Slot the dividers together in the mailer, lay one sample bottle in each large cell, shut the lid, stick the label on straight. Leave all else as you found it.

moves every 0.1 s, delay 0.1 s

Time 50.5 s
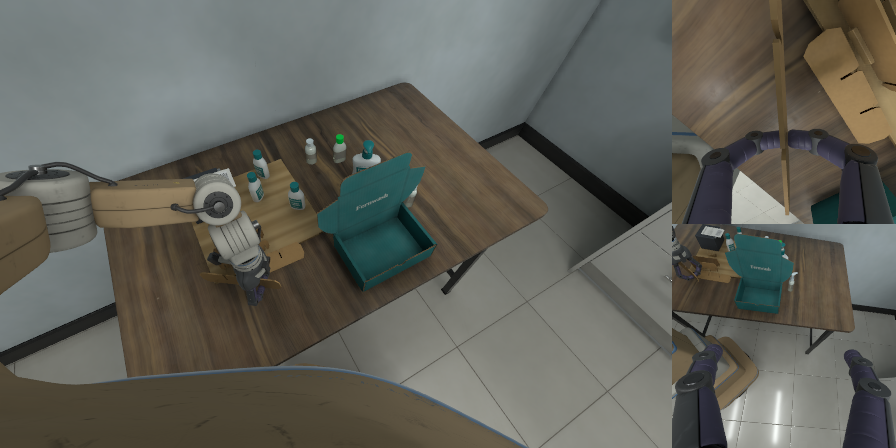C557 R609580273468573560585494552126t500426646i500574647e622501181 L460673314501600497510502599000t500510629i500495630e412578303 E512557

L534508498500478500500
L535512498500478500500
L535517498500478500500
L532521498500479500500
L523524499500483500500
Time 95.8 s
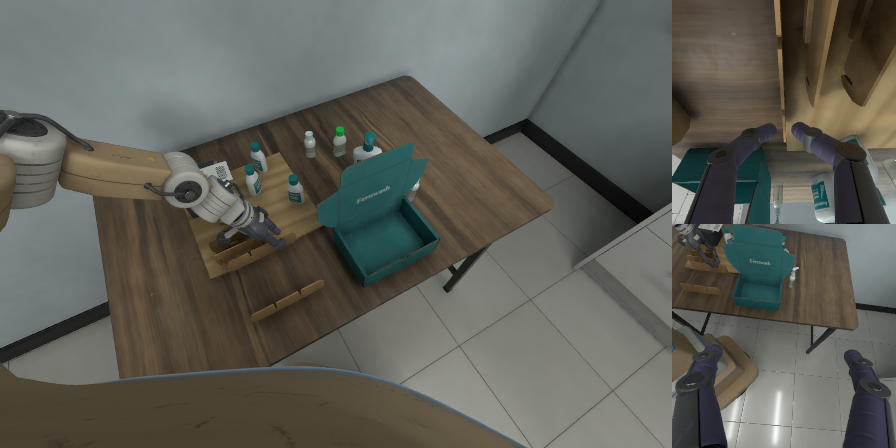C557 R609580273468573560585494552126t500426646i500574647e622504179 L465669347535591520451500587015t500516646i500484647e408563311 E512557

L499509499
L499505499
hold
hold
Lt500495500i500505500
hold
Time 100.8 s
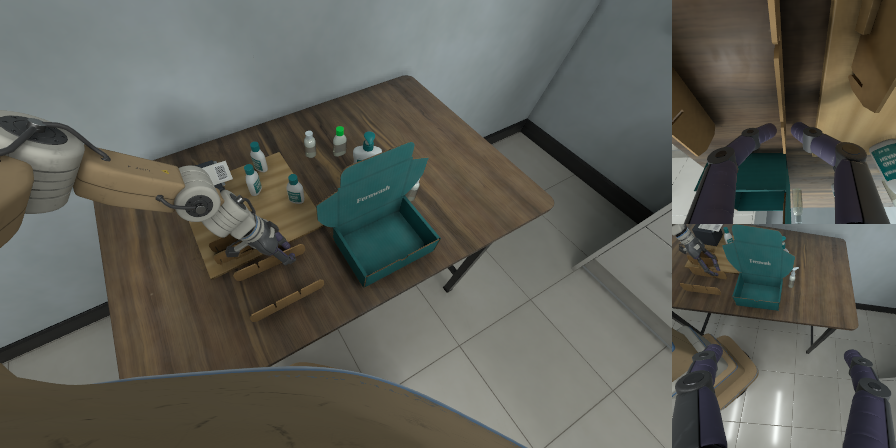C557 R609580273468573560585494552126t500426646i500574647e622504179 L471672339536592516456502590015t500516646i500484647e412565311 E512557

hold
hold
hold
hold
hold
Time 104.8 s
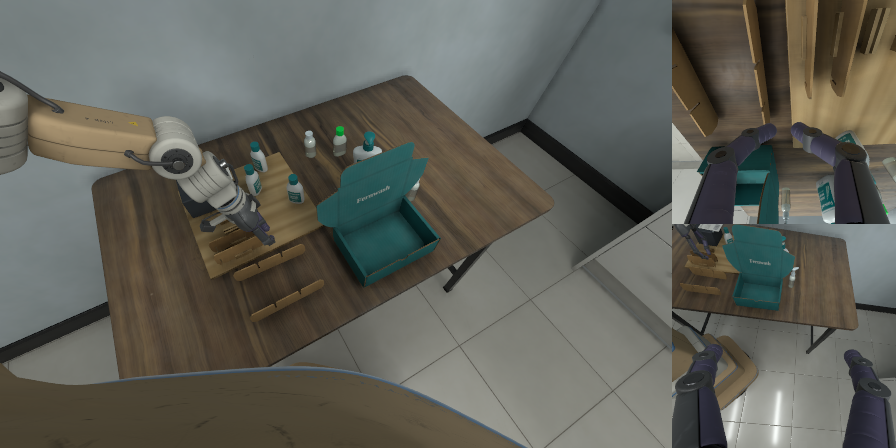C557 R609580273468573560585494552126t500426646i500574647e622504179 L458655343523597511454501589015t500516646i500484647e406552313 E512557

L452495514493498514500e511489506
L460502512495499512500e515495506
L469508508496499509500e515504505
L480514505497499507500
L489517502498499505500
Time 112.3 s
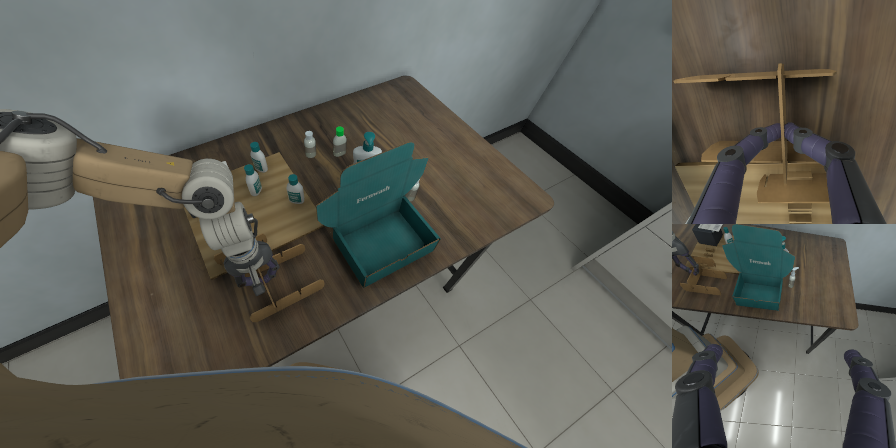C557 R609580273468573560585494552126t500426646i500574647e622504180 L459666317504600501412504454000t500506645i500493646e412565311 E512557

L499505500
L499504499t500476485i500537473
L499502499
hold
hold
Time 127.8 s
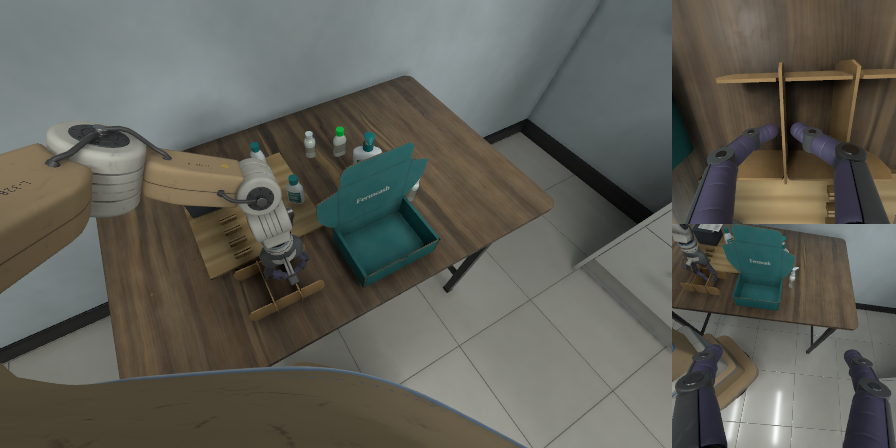C557 R609580273468573560585494552126t500426646i500574647e622504180 L473672324503600501411503454014t500516646i500485646e429569312 E512557

L498480499502500501500t500528500i500471500
L497483498504500502500t500526500i500473500
L496491497505500503500
L496496497506500504500
L496497496506500505500
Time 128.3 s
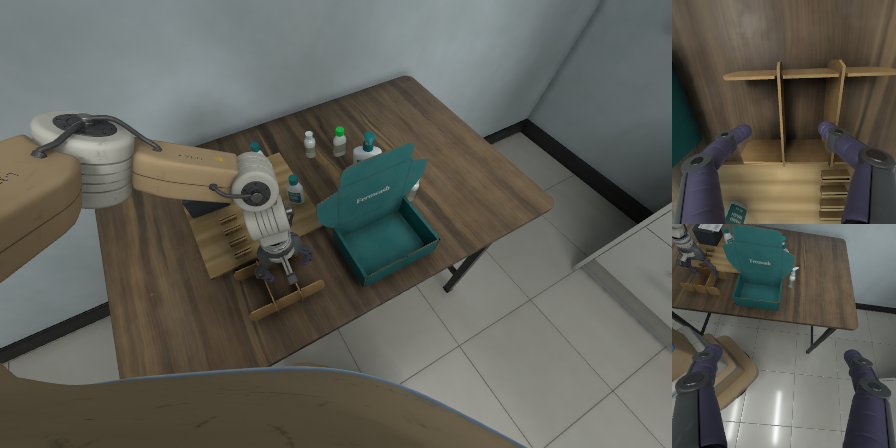C557 R609580273468573560585494552126t500426646i500574647e622504179 L472667324501600506411504455075t500547646i500455647e427567313 E512557

L496497496507500505500
L496498496507500504500
L496498496507500504500
L495498496507500505500
L495498496508500505500
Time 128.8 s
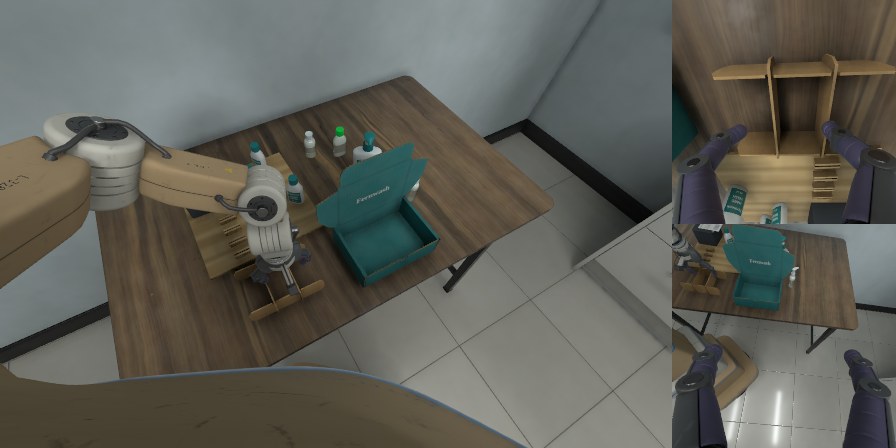C557 R609580273468573560585494552126t500426646i500574647e622504180 L471666323493598518411502455080t500549646i500452647e430567313 E512557

L496498496508500504500
L496498496507499504500
L496497496507499505500
L496497496507500505500e518502498
L496498496507500504500e518501498
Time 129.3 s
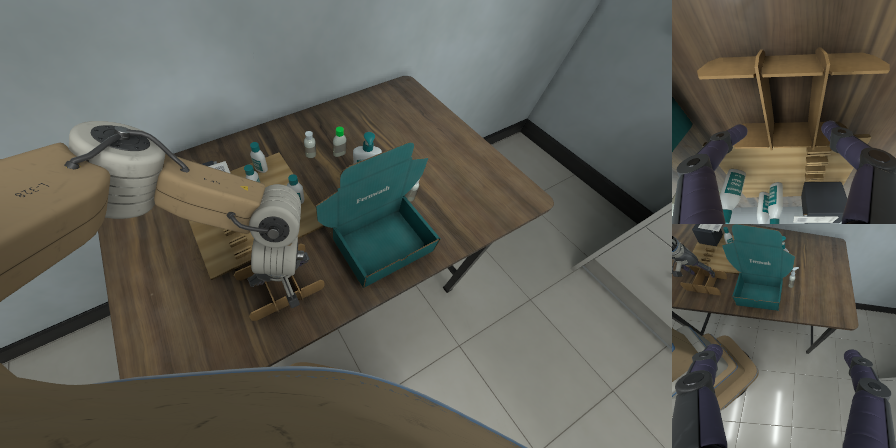C557 R609580273468573560585494552126t500426646i500574647e622504180 L469665321485594531411501454080t500549646i500452647e436570312 E512557

L495498497507500504500e518500498
L496498497506500504500e517501497
Le511501498
hold
L498499499
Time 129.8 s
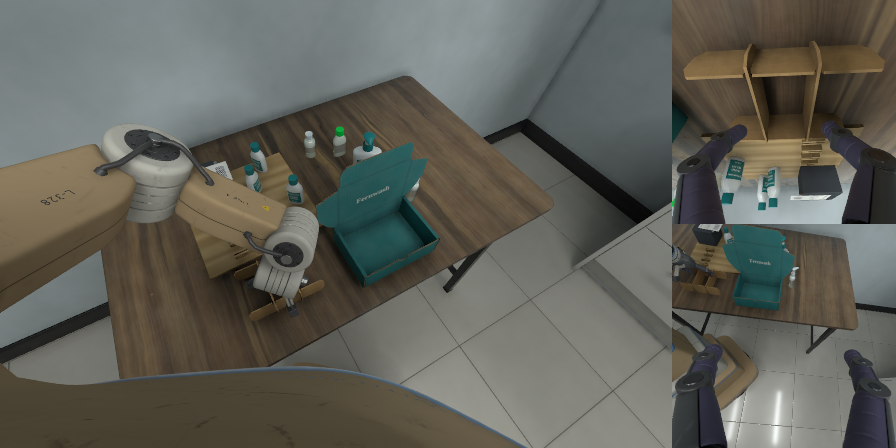C557 R609580273468573560585494552126t500426646i500574647e622504180 L467664321480589540411500455080t500549646i500452647e443570311 E512557

hold
L499500499
L498508500501500500500
L498516500
L498518500
L498516499500500499500
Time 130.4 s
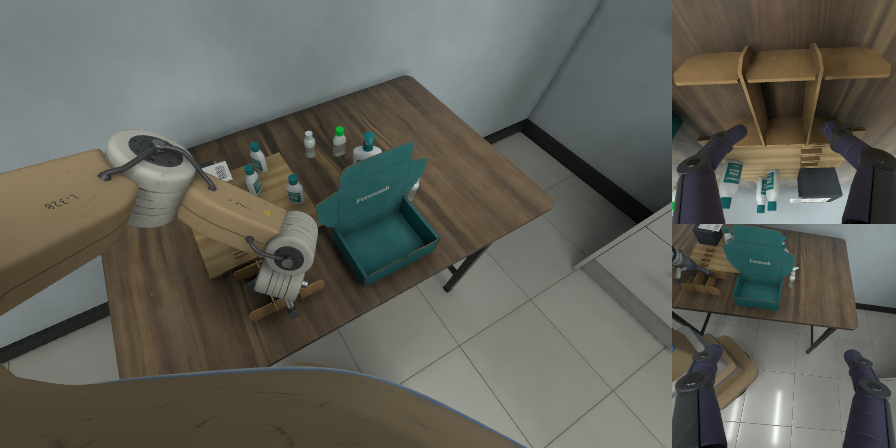C557 R609580273468573560585494552126t500426646i500574647e622504180 L467668321479589541411500455080t500549646i500452647e443572310 E512557

L499509499
L499503499
hold
Lt500494500i500505500
hold
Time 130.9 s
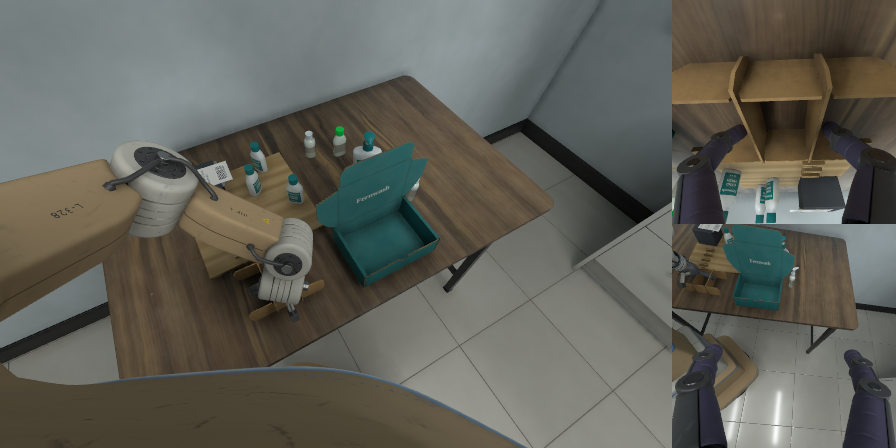C557 R609580273468573560585494552126t500426646i500574647e622504180 L467672321480589541411500455080t500549646i500452647e443574308 E512557

Li500505500
Lt500498500i500505500
Lt500496500i500505500
Lt500496500i500505500
Lt500495500i500505500
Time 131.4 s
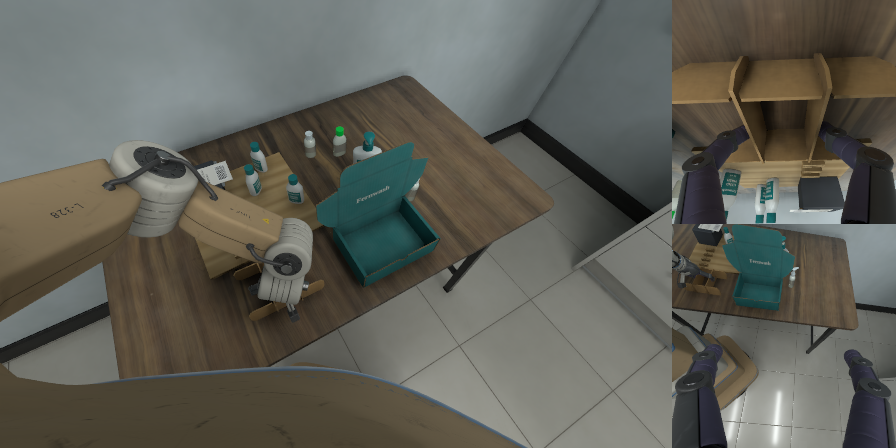C557 R609580273468573560585494552126t500426646i500574647e622504180 L466672321480589541411500455064t500541646i500460647e443574308 E512557

Lt500499500i500505500
Lt500497499
Lt500492498i500512498
Lt500486498i500518497
Lt500486498i500520496
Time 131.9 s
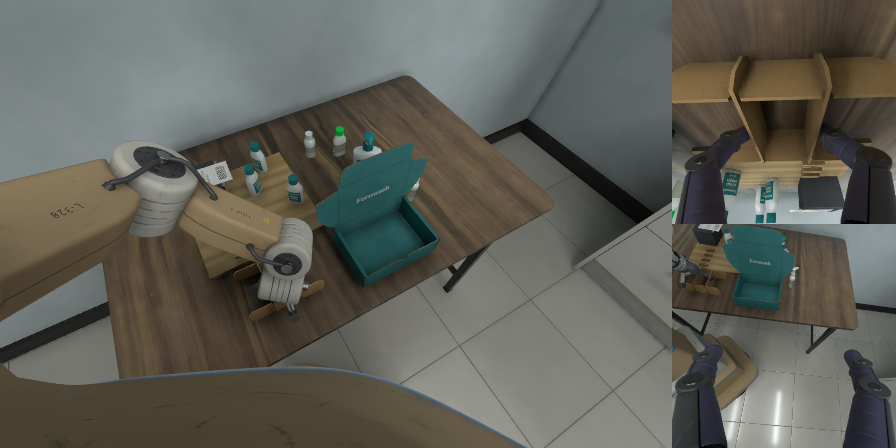C557 R609580273468573560585494552126t500426646i500574647e622504180 L466672321480589541411500455059t500538646i500463647e443574308 E512557

Lt500485498i500522496
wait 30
Li500522495
hold
hold
hold
hold
hold
hold
hold
hold
L499491499
L499482498
L499474496e504486507
L500468493e512477510
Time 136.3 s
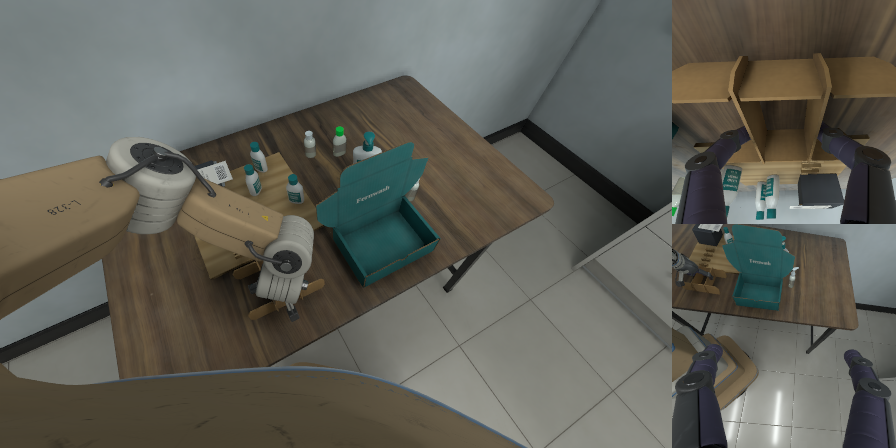C557 R609580273468573560585494552126t500426646i500574647e622504180 L467669320480589541411501455058t500538646i500463646e442573309 E512557

L501465489e520471510
L502464485e528464509
L501468484e531464505
L500474486e527469502
L499484491e516482500
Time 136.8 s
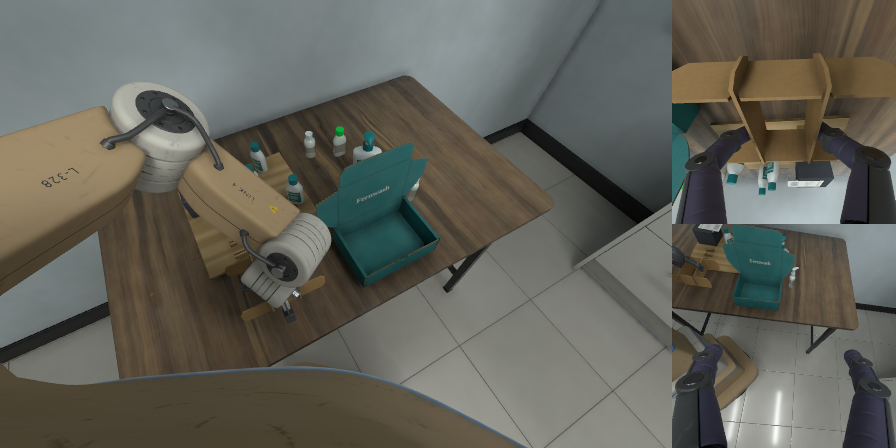C557 R609580273468573560585494552126t500426646i500574647e622504180 L468651314481589541411501455058t500538646i500463646e454555314 E512557

Le508492499
hold
hold
hold
hold
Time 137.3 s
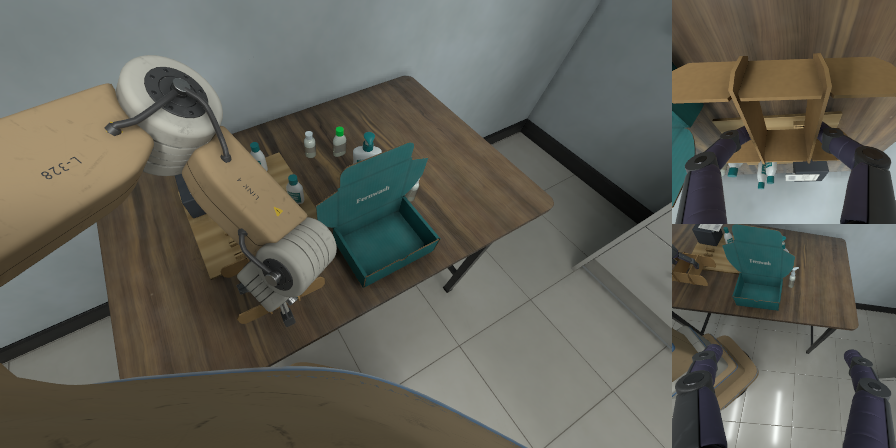C557 R609580273468573560585494552126t500426646i500574647e622504180 L468649313480589541411501455058t500538646i500463646e456553314 E512557

hold
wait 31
B502497493
B505490479
B509482461
B513475446
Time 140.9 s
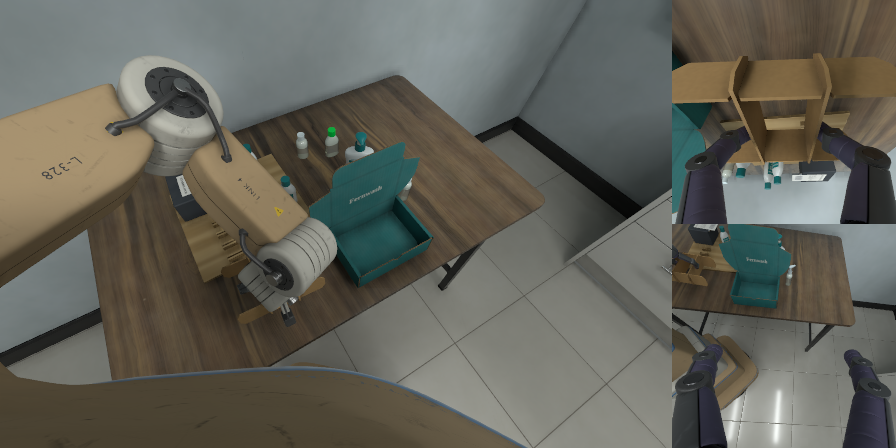C557 R610580274468573560585494552126t500426646i500574647e623504181 L468649313480589541411501455058t500538646i500463646e456553313 E512557

B515470436
B516467431
B516467432
B514471438
B512476448
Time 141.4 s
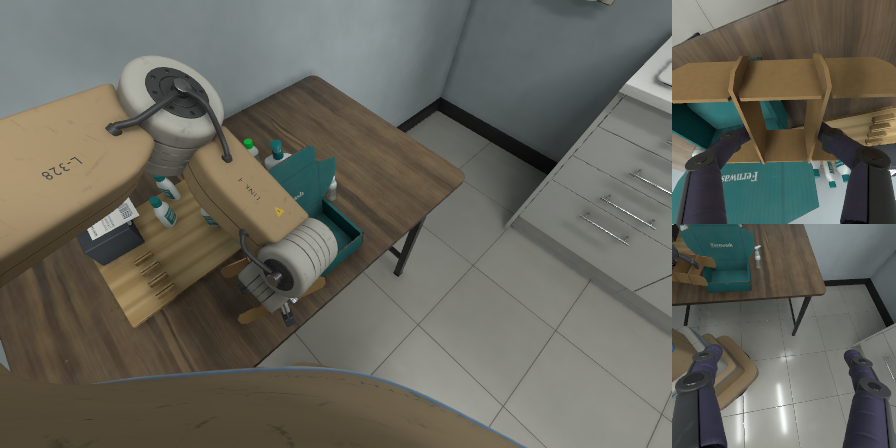C557 R609580273468573560585494552126t500426646i500574647e621504182 L468649313480589541411500455058t500538646i500463646e452553312 E512557

B508484465
B505491481
hold
hold
hold
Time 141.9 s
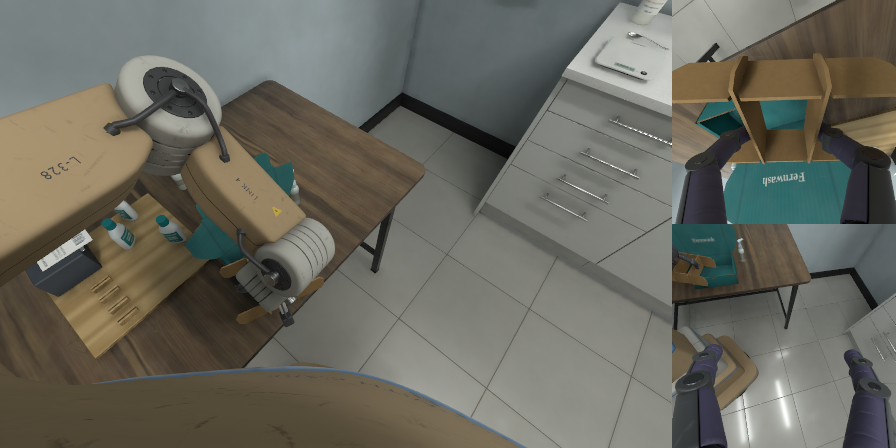C557 R608580273468573560585494552126t500426646i500574647e621503179 L467649313480589541411500455058t500538646i500463646e456553314 E512557

hold
hold
hold
hold
hold
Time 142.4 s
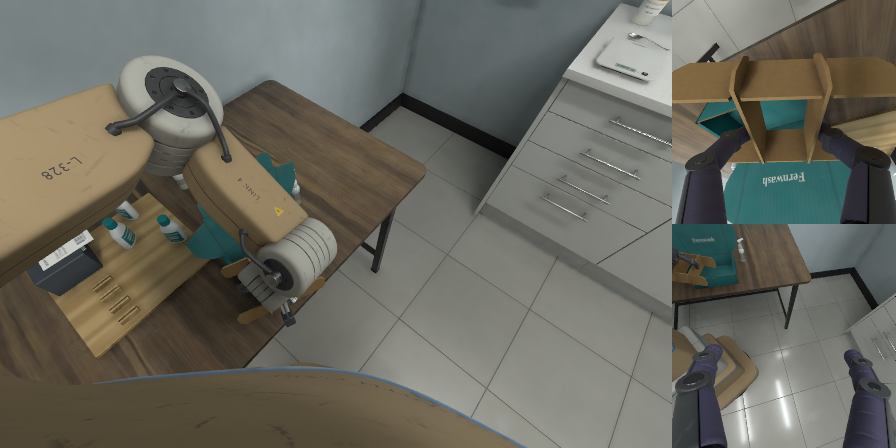C557 R609580274468573560585494552126t500426646i500574647e622504180 L468649313480589541411500455058t500538646i500463646e456553314 E512557

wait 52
Lt500486498
hold
hold
hold
hold
hold
hold
hold
L499500510500496500500e501493501
L500501521500492500500e500487503
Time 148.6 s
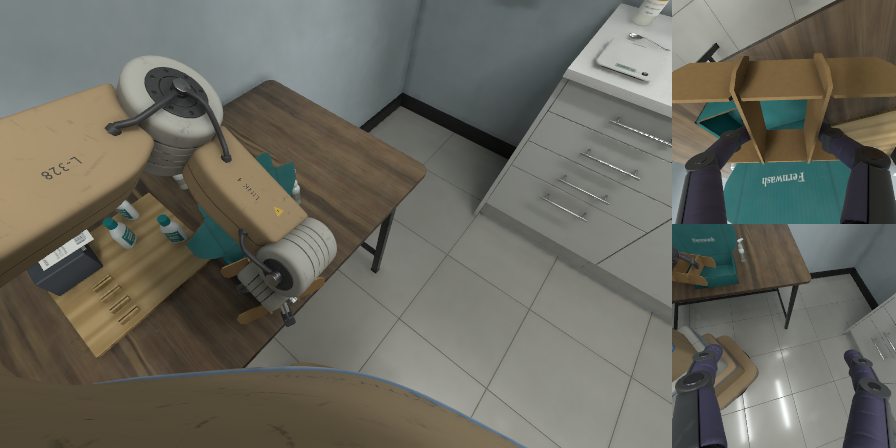C557 R609580273468573560585494552126t500426646i500574647e622504180 L468649313480589541411501455058t500538646i500463646e456553314 E512557

L501501530500488500500e498489503
L501501534500485500500
L501501536500483500500
L501502535500483500500
L500504531500486500500
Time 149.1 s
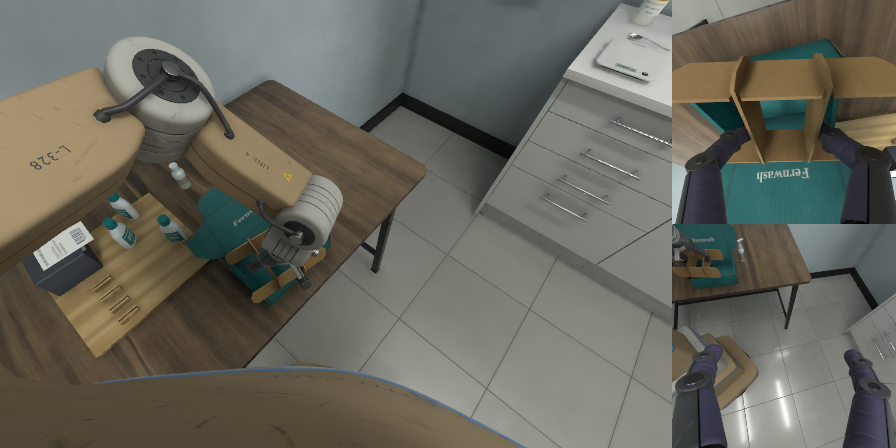C557 R609580273468573560585494552126t500426646i500574647e622504180 L468650328471589535423500436058t500538646i500463646e455549315 E512557

L499505525500490500500
L499503515
hold
L498499499501500499500
hold
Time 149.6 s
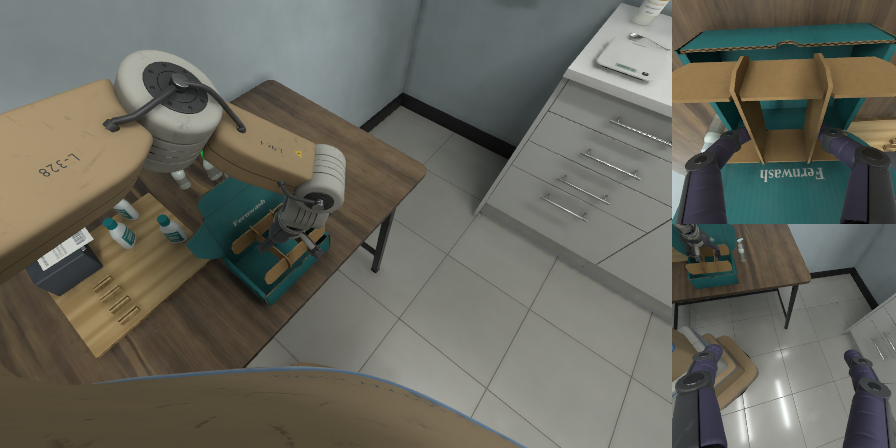C557 R609580273468573560585494552126t500426646i500574647e622504179 L468652338465589530434499425058t500538646i500463646e457552314 E512557

hold
L499499499500500500500
hold
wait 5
L493504502
L488511505
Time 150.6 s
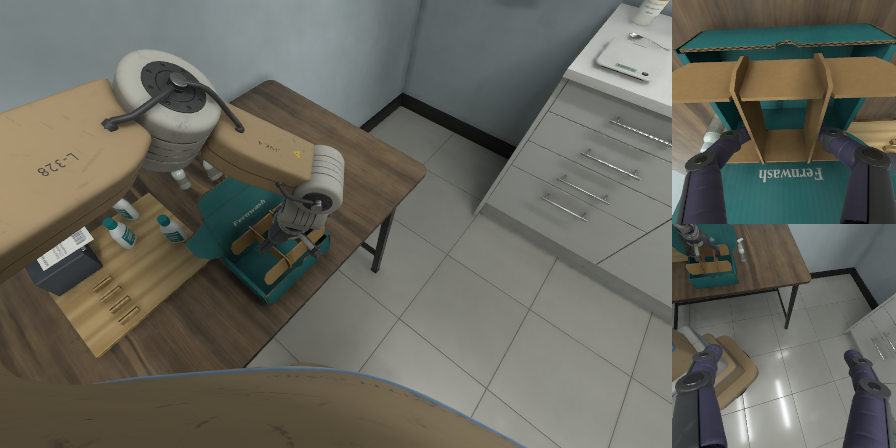C557 R609580273468573560585494552126t500426646i500574647e622504179 L468652338465589530434500425058t500538646i500463646e456552314 E512557

L489517504
L494520502e500519495
L498523500e501524492
L499524500e501526490
L499523499e501526489
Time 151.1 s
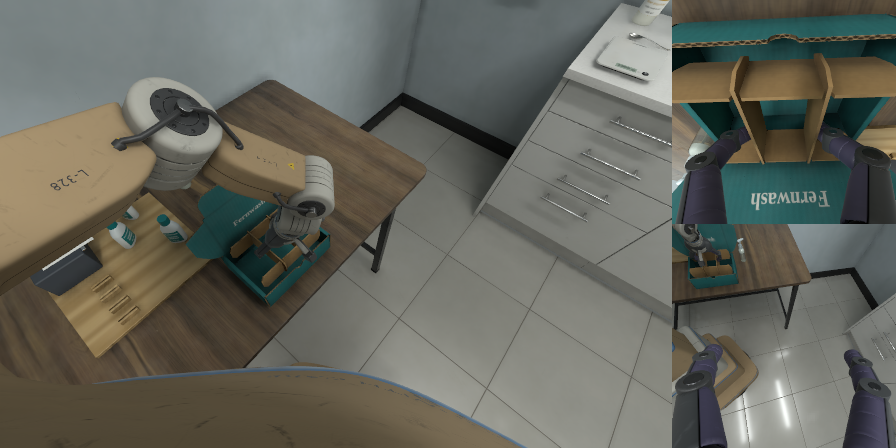C557 R609580273468573560585494552126t500426646i500574647e622504179 L465661340465589530434500425058t500538646i500463646e455559312 E512557

L498521499e502524489
L498516499e502518491
L499511500t500489499i500516497e502512493
L499505500t500496500i500506500
Lt500501500i500499500
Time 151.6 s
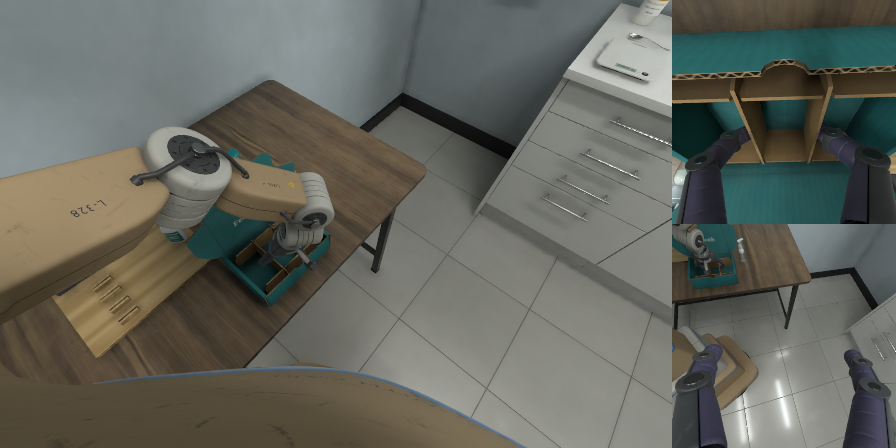C557 R609580273468573560585494552126t500426646i500574647e622504179 L465672340465589530434499425058t500538646i500463646e455570307 E512557

Lt500503500i500496500
Lt500504500i500495500
Lt500508500i500491500
Lt500505500i500494500
hold
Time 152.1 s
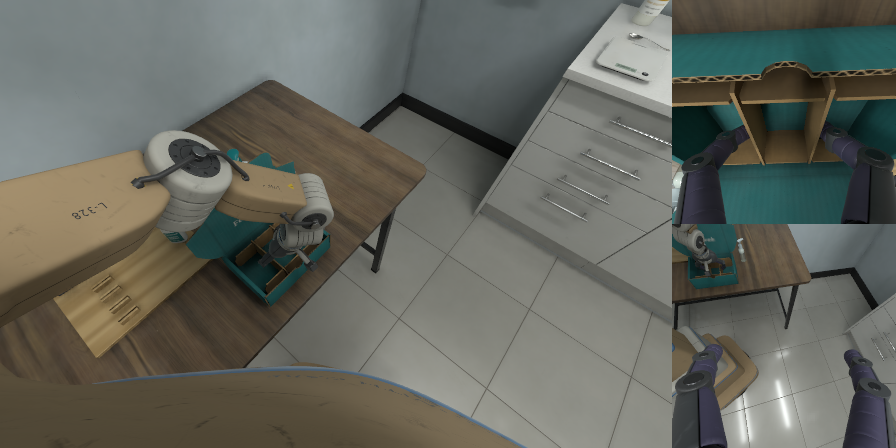C557 R609580273468573560585494552126t500426646i500574647e622504180 L465672340465589530434500425070t500544646i500458647e455570307 E512557

hold
hold
L498487499
L498475498499499498500
L496468495497499492500
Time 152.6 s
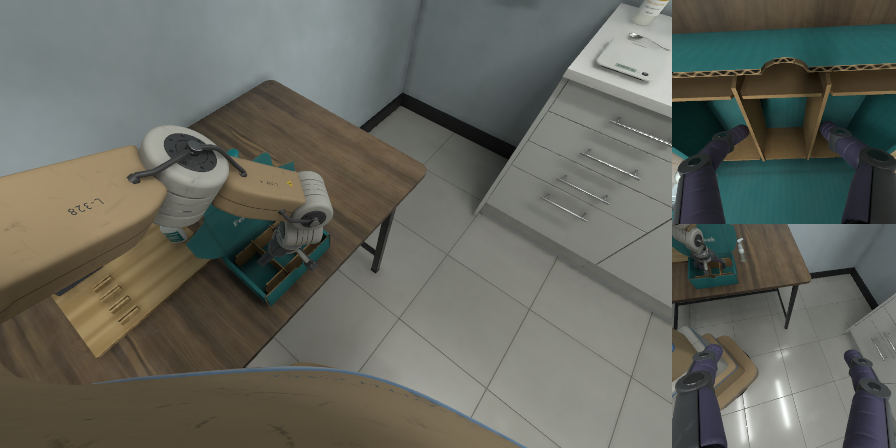C557 R609580273468573560585494552126t500426646i500574647e622504180 L465669340466589530434500425076t500547646i500454646e454569308 E512557

L494468491494498485500t500494500i500506500
L490471482492495479500t500488500i500512500
L487475474491491475500t500488500i500512500
L483481467491487474500t500488500i500512500
L481485463492484476500t500497499i500505499e422492484
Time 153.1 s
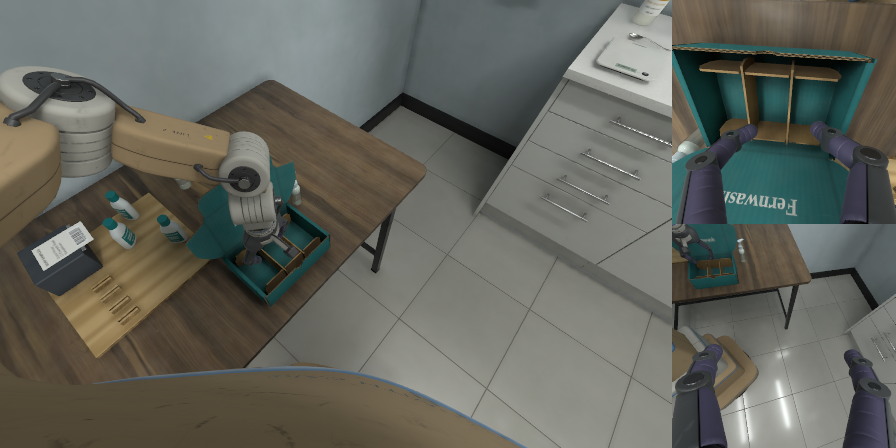C557 R609580273468573560585494552126t500426646i500574647e622504179 L461655332494598518443511418053t500535646i500465647e426557317 E512557

L477488458493481478500t500496500i500504500e426495474
L472489456494479480500t500495499i500505499
L464490456495477484500t500490498i500512498
L458491459496477489500t500497500i500504500
L453492468498478495500t500503501i500497501
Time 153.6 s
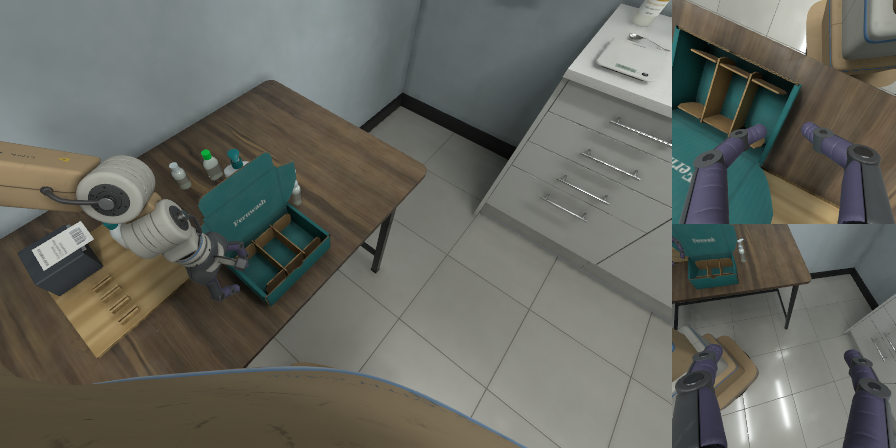C557 R609580273468573560585494552126t500426646i500574647e623504180 L448650311522597512480516403032t500525645i500476645e388554302 E512557

L449493478500480500500
L448493492503481504500
L448493504505481506500
L451494518507480506500
L456495528509479505500
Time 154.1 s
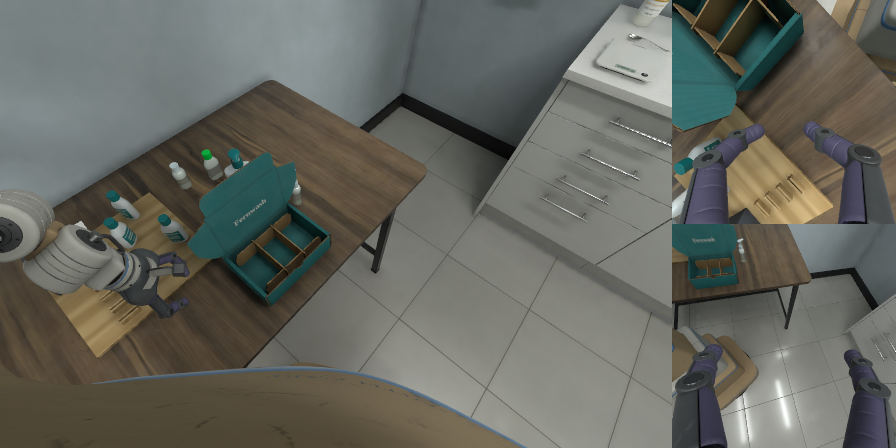C557 R609580274468573560585494552126t500426646i500574647e623504180 L422646306513596523515521403041t500529646i500471646e368548280 E512557

L463495536511477502500
L469495541512475499500
L475496540512474495500
L481497537511473493500
L486498532510473490500
